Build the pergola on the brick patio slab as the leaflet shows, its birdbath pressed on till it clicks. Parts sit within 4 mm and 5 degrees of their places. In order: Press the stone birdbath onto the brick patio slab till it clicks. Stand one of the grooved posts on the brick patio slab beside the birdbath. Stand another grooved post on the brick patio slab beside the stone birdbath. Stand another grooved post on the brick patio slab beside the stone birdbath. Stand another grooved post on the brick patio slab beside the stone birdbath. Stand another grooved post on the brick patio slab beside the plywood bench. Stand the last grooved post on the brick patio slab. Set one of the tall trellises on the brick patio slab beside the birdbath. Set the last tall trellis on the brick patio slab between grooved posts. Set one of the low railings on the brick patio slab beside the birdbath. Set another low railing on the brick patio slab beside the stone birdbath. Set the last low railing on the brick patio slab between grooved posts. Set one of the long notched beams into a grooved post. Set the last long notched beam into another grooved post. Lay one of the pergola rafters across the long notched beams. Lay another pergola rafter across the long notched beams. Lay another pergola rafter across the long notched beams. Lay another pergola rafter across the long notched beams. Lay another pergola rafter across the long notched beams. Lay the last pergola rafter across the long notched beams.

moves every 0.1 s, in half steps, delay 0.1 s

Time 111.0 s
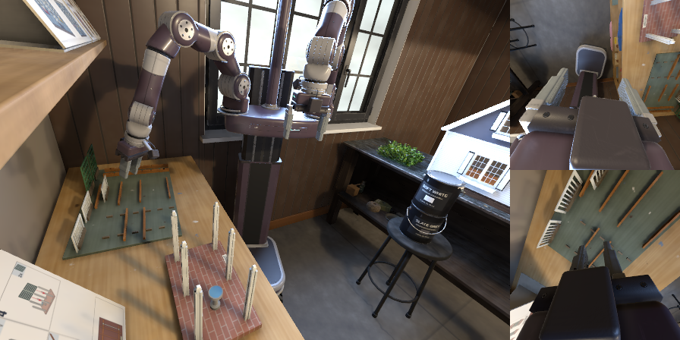C528 R402609427470595502532508594031e442492450 L543554415501600500401501486094e563463472

R503542504e500544500 L505542504e500542500
R504550502e497552496 L505552504e499546497
R504548502e499550497 L503550504e497546496
R501542503e500544500 L501544503e499544497
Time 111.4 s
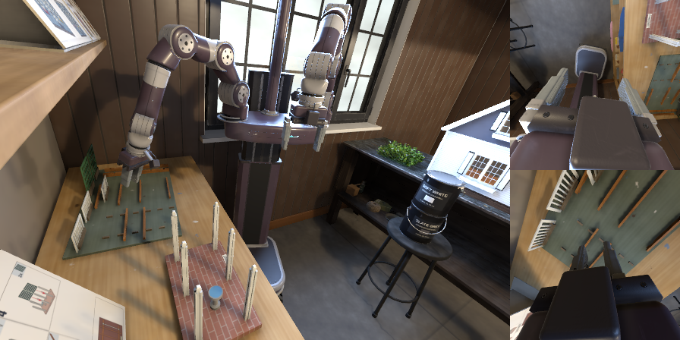C528 R402618427470595502532508594031e441500450 L543564415501600500401501486094e563471472

R501538503e500542500 L502538501e500542500
R501540503e500542500 L501540503e500544500
R504532502e502538501 L501532503e501542503
R504518502e503522504 L503518504e500530504
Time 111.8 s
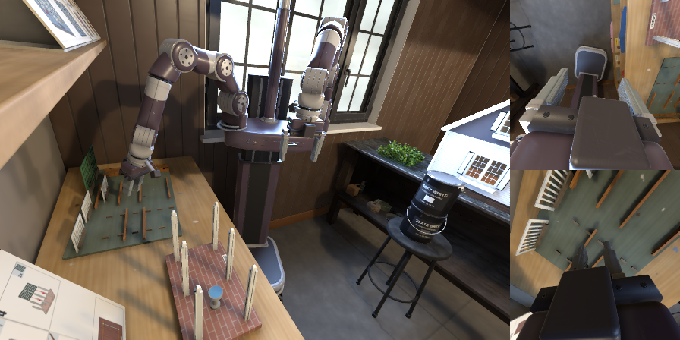C528 R402627427470595502532508594031e441509450 L543573415501600500401501486094e563480471

R501502503
hold
hold
hold
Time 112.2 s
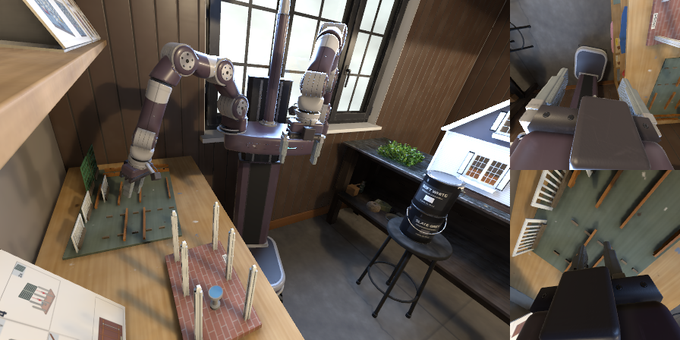C528 R402628427469595502532508594031e442512450 L543574415501600500401501486094e563483472

R485484513497508496500
R463468527495518496500
R442456539493526492500
R429450548491532491500
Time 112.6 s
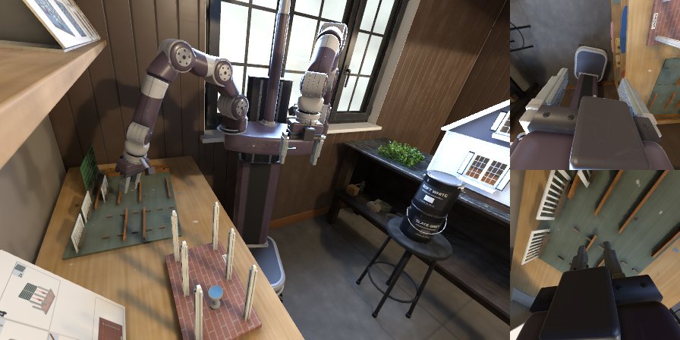C528 R397625430472596502540510591031e439509453 L543574415501600500401501486094e563483472

R420452553489536490500
R417460556488536492500
R412470556487536494500 L502500501
R409480557487536494500
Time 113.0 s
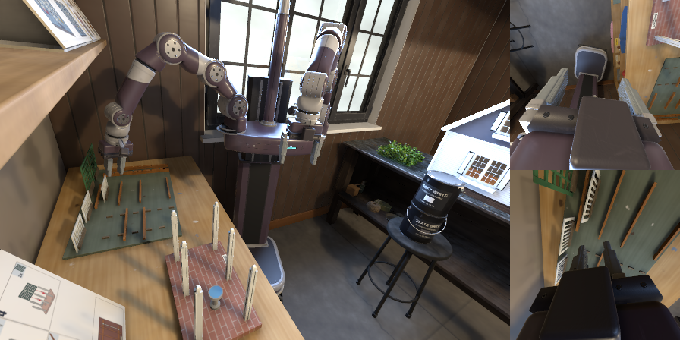C528 R379616440479598501562513577031e431505462 L543574415501600500401501486094e563483472

R408490556487536494500
R407494558486536496500
R406496560486536496500
R409496557488534497500
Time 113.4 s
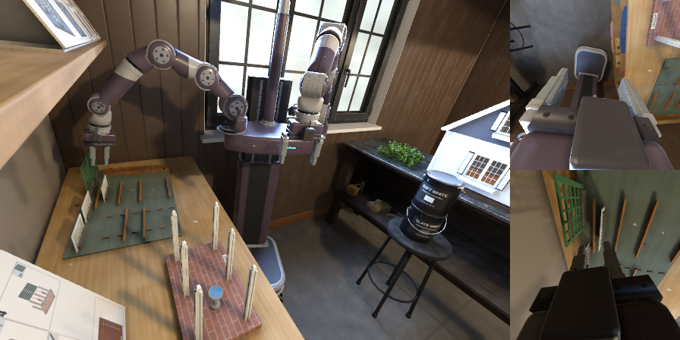C528 R359614452483598496581516557031e421511471 L543574415501600500401501486094e563483472

R425498547490528498500
R445498534494522499500
R471498520496512500500
hold
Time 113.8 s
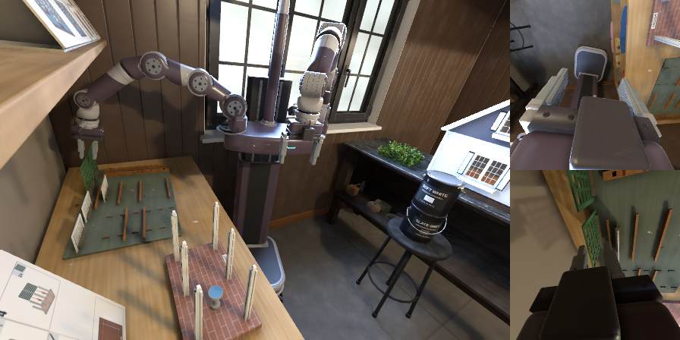C528 R344614460485599493590517539031e412521478 L543574415501600500401501486094e563483472

hold
R502498501501500503500
hold
hold
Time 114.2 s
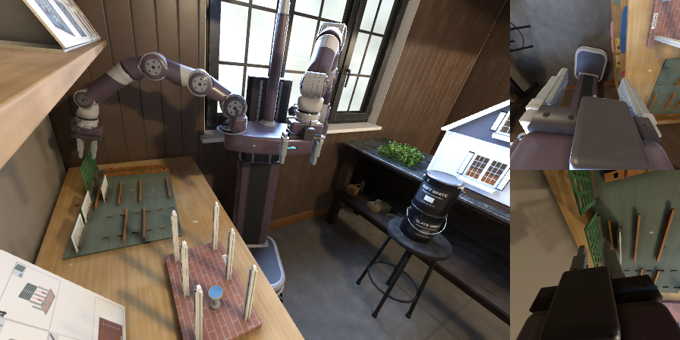C528 R344614460484598493591518539031e412522479 L543574415501600500401501486094e563483472

R494508499500500500497
R488516497
R490522498501500498497
R494522499
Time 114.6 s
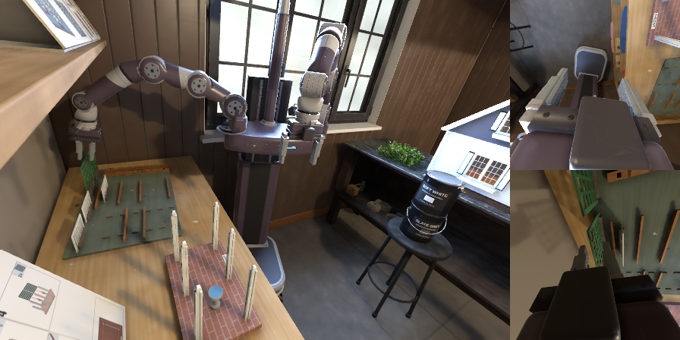C528 R342617460485599493591517539025e410526478 L543574415501600500401501486094e563483472

R497514501499498502497
hold
R504498502500500500497
R504496502
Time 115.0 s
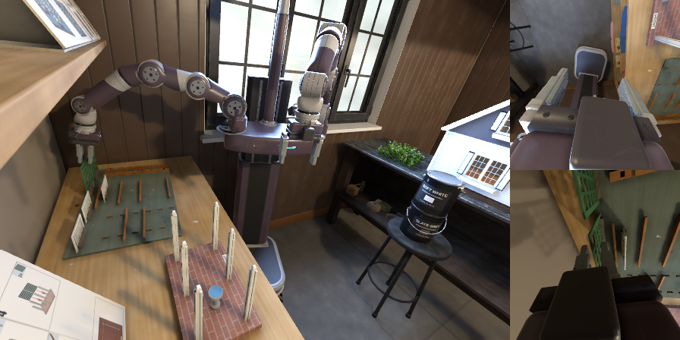C528 R341619460484599493590517539019e409528478 L543574415501600500401501486094e563483472

R502498501500500500497
hold
R502498501500500500497
hold
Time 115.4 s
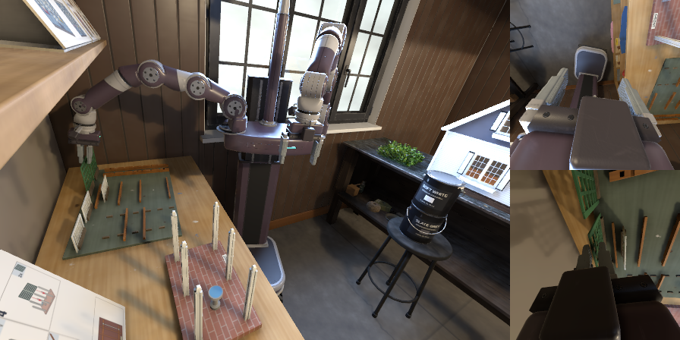C528 R341619459485599493590517539013e409528478 L543574415501600500401501486094e563483472

R504496502499500502497
hold
R503498504500500500497
R501498503
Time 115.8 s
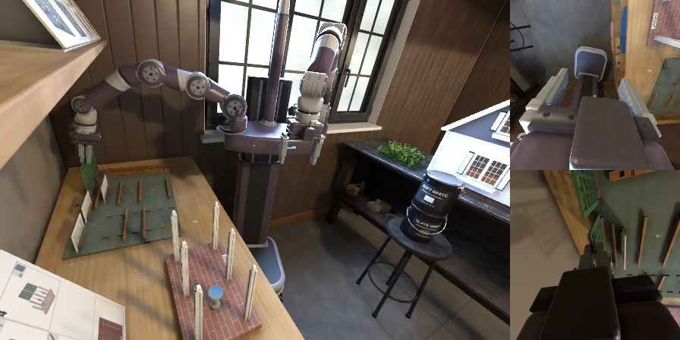C528 R342619459484598493590517539004e410527478 L543574415501600500401501486094e563483472

R501498503500500500497
R502498501
hold
R500494500
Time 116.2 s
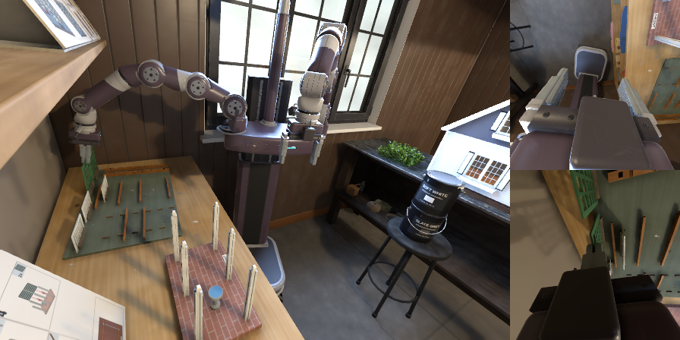C528 R342619460485599494590516539003e409528478 L543574415501600500401501486094e563483472

R500482500
R500466500498500504507
R500452500
R501454503
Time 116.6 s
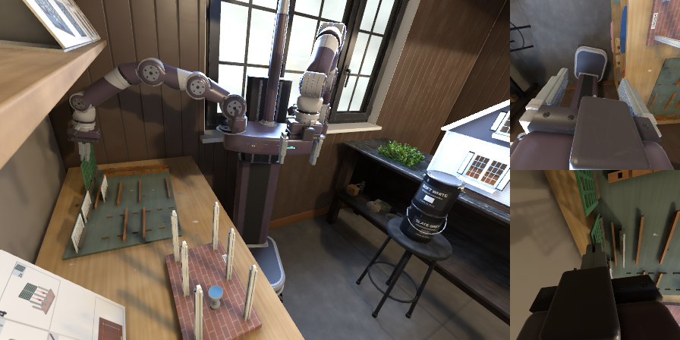C528 R341615459485599493590517540003e410526478 L543574415501600500401501486094e563483472

R501472503500500500507
hold
R502500501
hold
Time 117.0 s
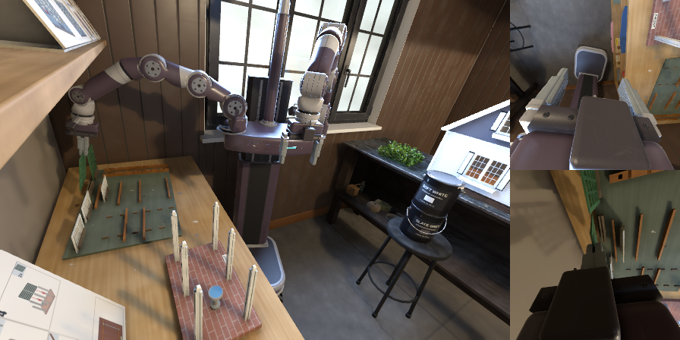C528 R341611459484599493590517540003e411523479 L543574415501600500401501486094e563483472

hold
hold
hold
hold
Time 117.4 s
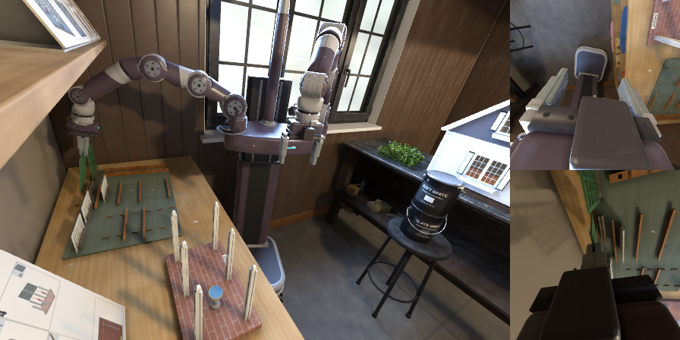C528 R341611459484599493590517540003e411523479 L543574415501600500401501486094e563483472

R504498502
hold
hold
hold
R517478510495500506490
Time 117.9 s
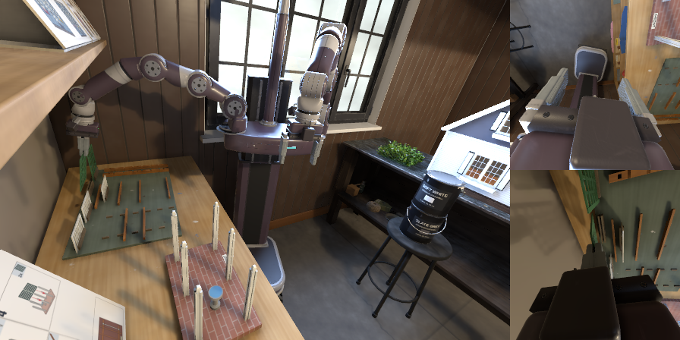C528 R342611459484599493590517540003e411523479 L543574415501600500401501486094e563483472

R535458519491500514500
R558442532489500519500
R581444540489500519500
R596458545491500515500
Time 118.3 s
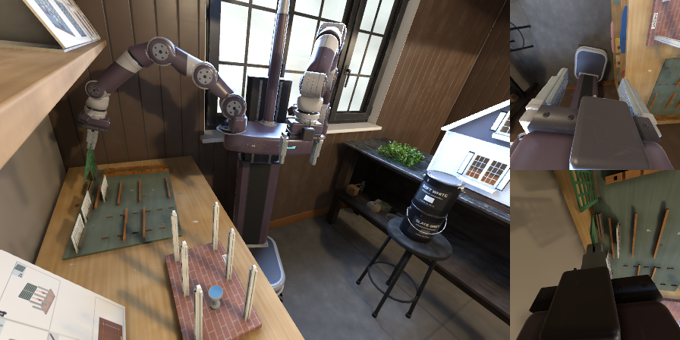C528 R352602465472595486587531538002e423503484 L543574415501600500401501486094e563483472

R603480539
R598520513501500494500
R590556482506500483500
R570572460511500476500
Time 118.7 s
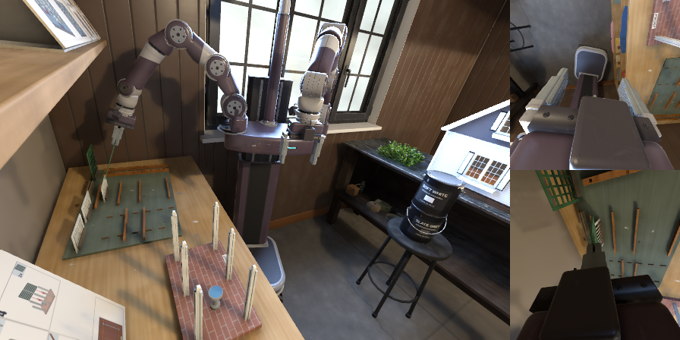C528 R373604468473595486588530537002e431495485 L543574415501600500401501486094e563484472

R545566450512498475500
R492538450512500475500
R446512455512500475500
R437498469511500476500
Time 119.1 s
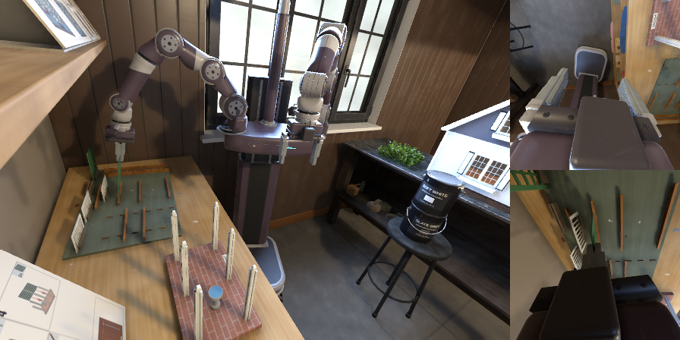C528 R374613459489599494591512539002e426502478 L543574415501600500401501486094e563483472

R457498480508500482500
R478496490505500489500
R495496497
hold
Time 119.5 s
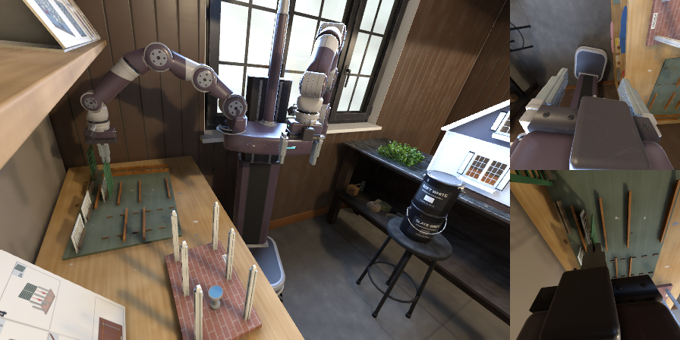C528 R366613455501600500592499540002e418513474 L543574415501600500401501486094e563483472

R503498504499500502500
hold
hold
R502512501500500500507
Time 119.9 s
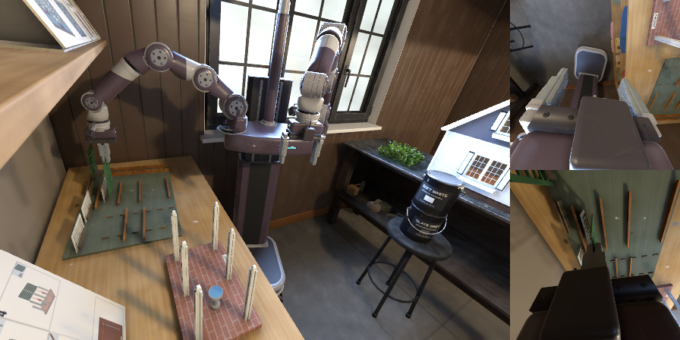C528 R366613455501600500592500540002e418513474 L543574415501600500401501486094e563483472

R502526501
R502530501
R500522500501500503500
R502512501501500503507
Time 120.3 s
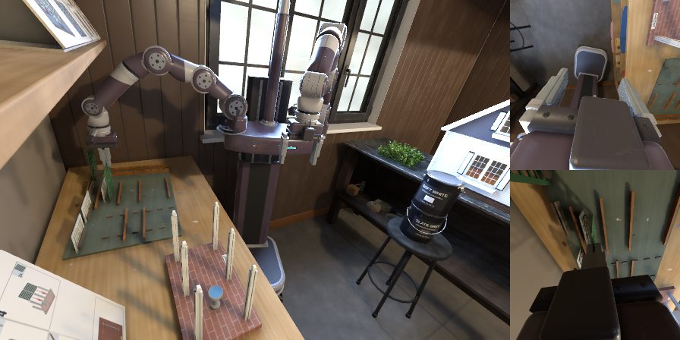C528 R366619455501600500592499540002e417516473 L543574415501600500401501486094e563483472

hold
R503504504
hold
R501500503498500499490
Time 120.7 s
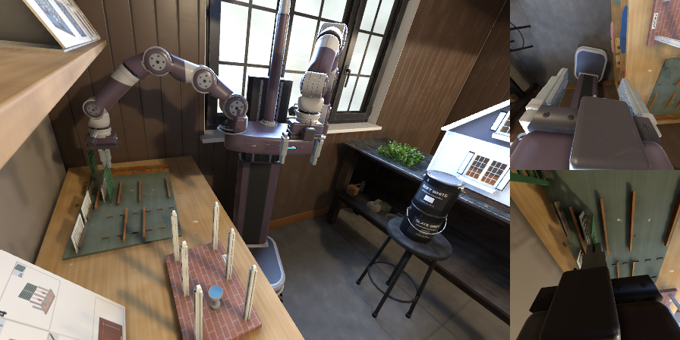C528 R366619455500600500592500540002e416517473 L543574415501600500401501486094e563483472

R501480503
R507456499500500500500
R528444487502498501500
R556450471 L505498503
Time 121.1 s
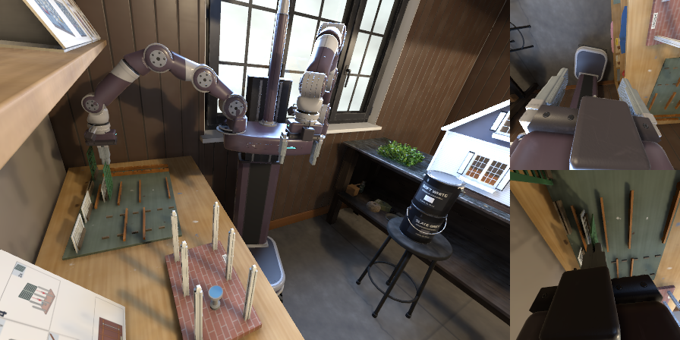C528 R366614454500600500592500540002e418514473 L543574415501600500401501486094e563484472

R578458457503498499500
R590462449503496499500
R595464447503496499500
R596462446
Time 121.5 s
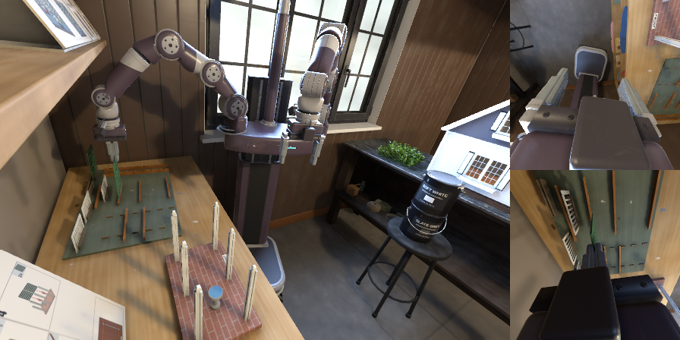C528 R385605443498600502591501542002e431500468 L543574415501600500401501486094e563483472

R598462446503498499500
R599462445503496499500
R598462446
R596462446501498498500
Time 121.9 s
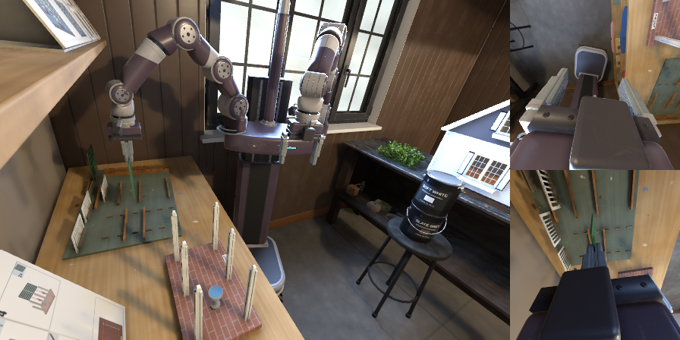C528 R405597432498600504590500544002e445492463 L543574415501600500401501486094e563483472

R596462446503496499500
R596462446
R595462447503496499500
R592464450
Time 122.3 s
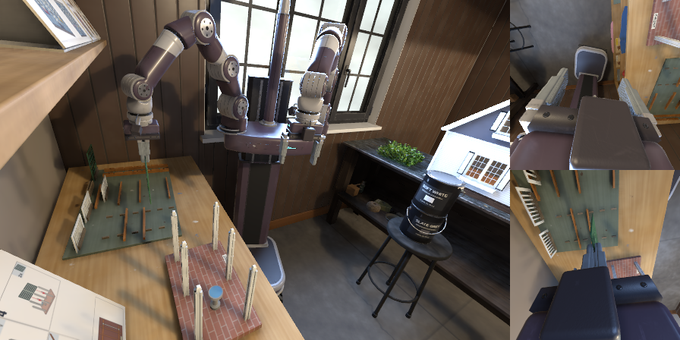C528 R421591422497600506589500546002e454488461 L543574415501600500401501486094e563483472

R577470459501498498500
R559476468
R534486483501500498500
R513494495
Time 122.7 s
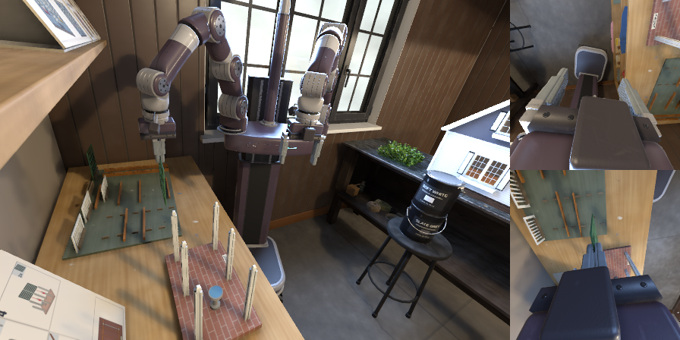C528 R436585414497600507588499547002e463486459 L543574415501600500401501486094e563483472

hold
hold
hold
R503488504e499488497 L503490504e500492500
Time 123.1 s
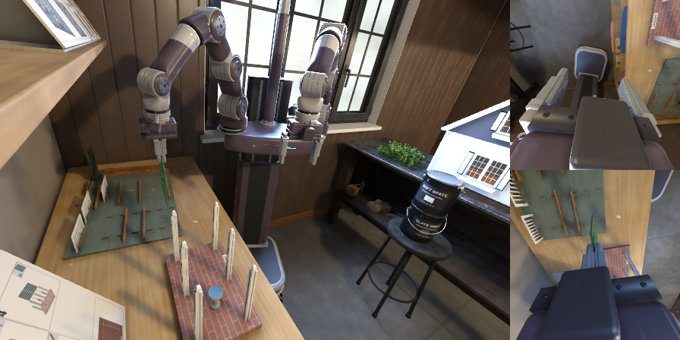C528 R436585414498600507588499547002e463486459 L543574415501600500401501486094e563483472

R503472504e499472497 L503474504e500476500
R502456501e499458497 L502456501e500460500
R501446503e500452500 L501446503e500452500
R501440503e501450503 L501440503e501450503
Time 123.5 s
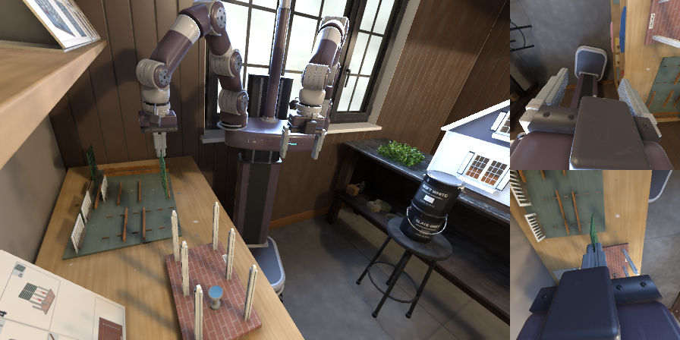C528 R436577414498600507588499547002e463478459 L543566415501600500401501486094e563476472

R501442503e501452503 L503444504e500450500
R503450504e500454500 L503450504e501454498
R504456502e497456496 L502456501e499456497
R502466501e497460492 L502466501e498458495
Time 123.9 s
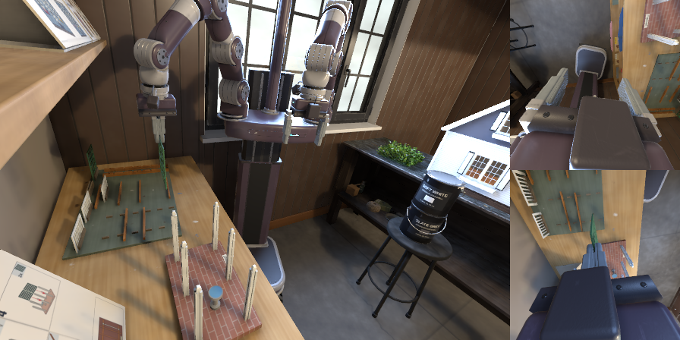C528 R436567414498600507588499547002e464470460 L543557415501600500401501486094e563468473

Re495478496
hold
R503498504
hold
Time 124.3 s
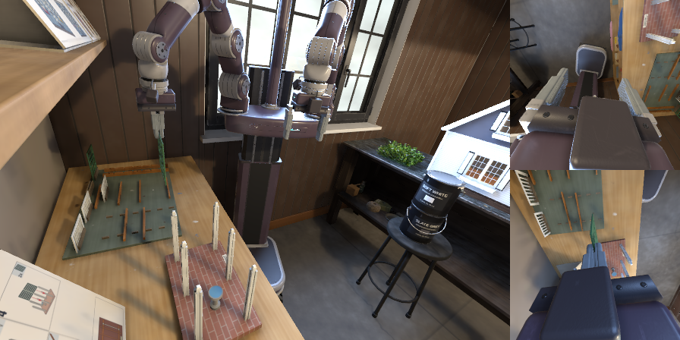C528 R436565413498600507588499547002e463465459 L543554415501600500401501486094e563463472

hold
hold
B504501500
B513505500
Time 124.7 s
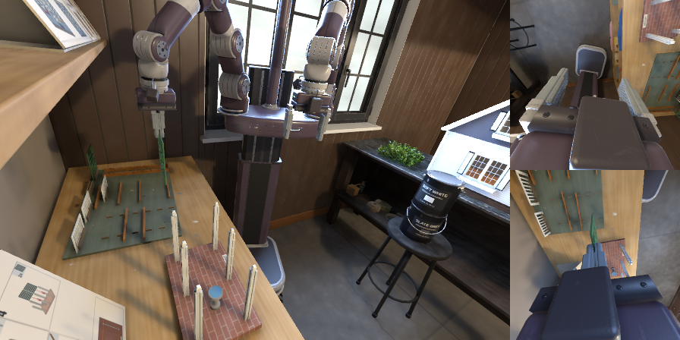C528 R436565413498600507588499547002e463465459 L543554415501600500401501486094e563463472

B524509500
B534512500
B542515500
B550519500
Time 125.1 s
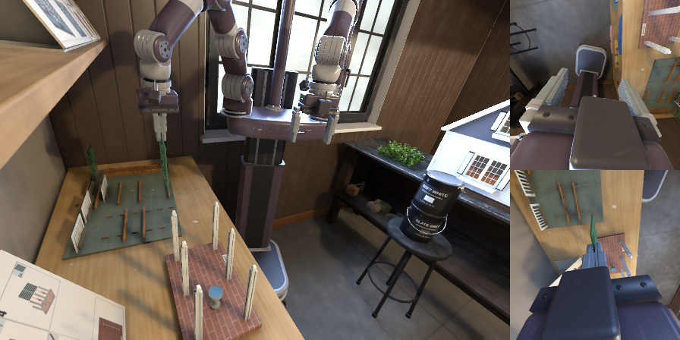C528 R441564404498600507588499547002e468465451 L548554406501600500401501486094e567463464

B556521500
B561522500
B564523500
B564524500
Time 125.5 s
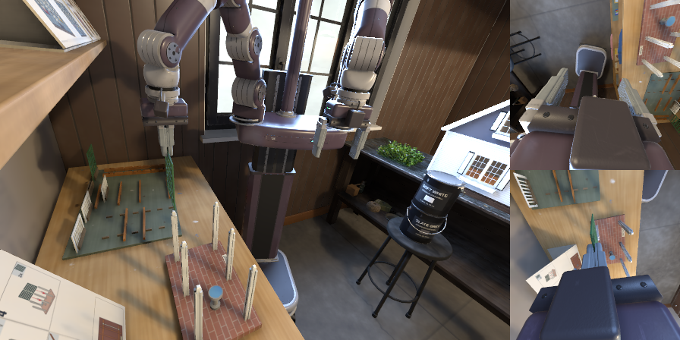C528 R453564381498600507588499547002e479465429 L560554383501600500401501486094e579463442

L501498503 B564524500
B560522500
B557521500
B551519500
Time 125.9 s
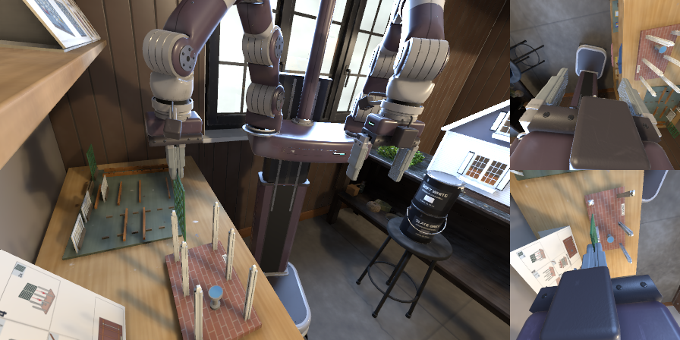C528 R468565353498600507588499547002e495465399 L575554355501600500401501486094e595463413

B544517500
B535513500
B525509500
B514505500
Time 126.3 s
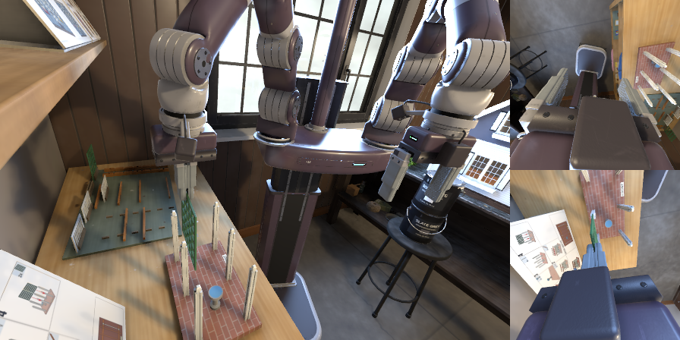C528 R476565339497600508588499547002e503465385 L583554340501600501401501486094e603463399

hold
hold
hold
hold
